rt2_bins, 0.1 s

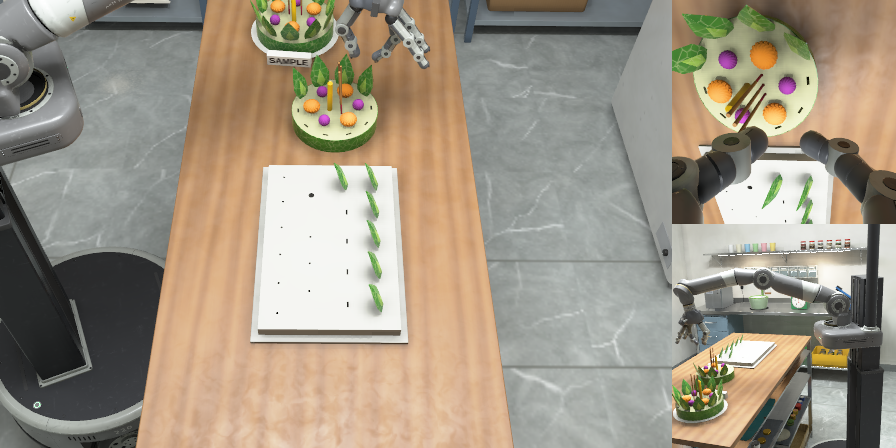R 771 -83 206, -15 -6 -99, 86 -50 -10, 25, tips 0 -25 176, 30 125 157, 0 23 178, -30 125 157. Base. Camera 183 -1234 1293, 25 55 -80, 92 -40 1

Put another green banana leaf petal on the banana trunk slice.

0 122 121 130 131 127 99 213 128 128 128 128 128 128 128 128 128 128 128 128 128 128 128
